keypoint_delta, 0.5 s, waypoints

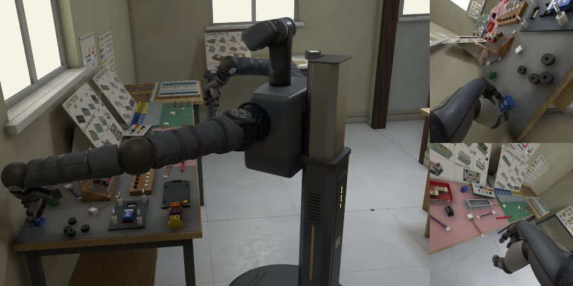R -32 486 1755, 0 100 0, -64 0 77, 18, tips 14 24 124, 15 70 126, 6 43 74, -10 40 66, -22 39 60. L -550 612 1060, -34 94 5, -15 0 -99, 11, tips 15 -28 124, 15 -64 125, 7 -44 68, -10 -40 60, -21 -40 54. Base. Camera 659, -1 35 94, 100 4 0

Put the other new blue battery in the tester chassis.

R501500500502499496496499503t500501500i500499500m500499499r500500500l500500500 L602447523506499544518499518t501487496i502513496m500500496r500499497l500500498 B500500500
